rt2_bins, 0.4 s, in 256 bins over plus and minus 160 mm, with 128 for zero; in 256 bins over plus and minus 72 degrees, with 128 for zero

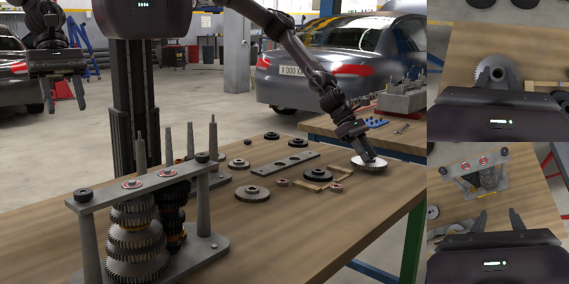R 458 -350 283, 56 0 -83, 0 -100 0, 50. L 566 498 42, 66 12 -74, 18 -98 0, 37. Base. Camera 1292 -513 439, -82 50 -29, 53 85 -1

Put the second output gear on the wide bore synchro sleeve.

0 127 128 128 128 128 128 139 108 65 162 128 128 129 192 128 128 128
